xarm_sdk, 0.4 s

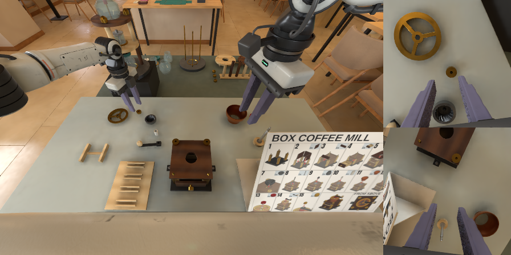R 400 -162 248, 0 1 -100, 96 27 1, 38. L 611 271 69, -1 0 -100, 94 -35 -1, 42. Base. Head 0 54. Camera 143 0 537, 58 0 -81, 0 -100 0
right.set_servo_cartesian([399.6, -162.2, 248.0, 179.7, -0.5, 105.6])
right.set_gripper_position(256)
left.set_servo_cartesian([611.0, 271.1, 68.5, -179.3, 0.3, 69.3])
left.set_gripper_position(281)
base.move(0.0, 0.0, 0.0)
head.move(-0.1, 54.4)

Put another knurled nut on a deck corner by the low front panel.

right.set_servo_cartesian([382.5, -222.3, 296.4, 179.9, -0.2, 105.5])
left.set_servo_cartesian([621.9, 273.5, 60.8, -180.3, 0.0, 74.5])
